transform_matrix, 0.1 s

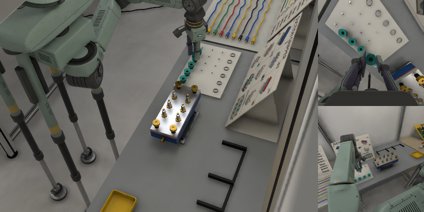R 508 333 966, 0 0 -100, 79 -62 0, 27. Base. Camera 1073 -720 2029, -39 53 -75, 85 52 -8
matrix: 0.619 0.785 -0.002 0.508 0.785 -0.619 0.004 0.333 0.002 -0.004 -1.000 0.966; gripper: 0.027
base: 0.000 0.000 0.000

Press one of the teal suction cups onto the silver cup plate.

matrix: 0.619 0.785 -0.001 0.524 0.785 -0.619 -0.004 0.283 -0.004 0.001 -1.000 0.981; gripper: 0.019
